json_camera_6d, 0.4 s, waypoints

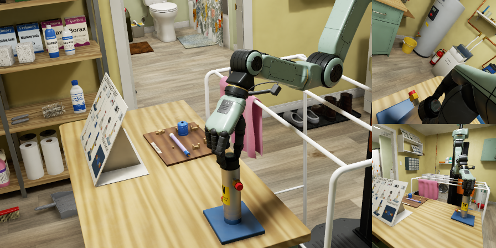R 118 92 1244, 9 90 42, -65 37 -66, 25, tips 19 25 148, 19 86 150, 8 52 84, -13 49 74. Camera 830, -8 -90 -42
{"arm": {"position": [0.118, 0.092, 1.244], "rotation": [0.752, 0.214, -0.624, -0.653, 0.371, -0.660], "gripper": 0.025, "thumb": [0.019, 0.025, 0.148], "index": [0.019, 0.086, 0.150], "middle": [0.008, 0.052, 0.084], "ring": [-0.013, 0.049, 0.074]}}

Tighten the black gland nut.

{"arm": {"position": [0.118, 0.091, 1.244], "rotation": [0.291, 0.384, -0.876, -0.953, 0.195, -0.231], "gripper": 0.010, "thumb": [0.020, 0.035, 0.147], "index": [0.021, 0.075, 0.147], "middle": [0.008, 0.052, 0.077], "ring": [-0.013, 0.050, 0.070]}}
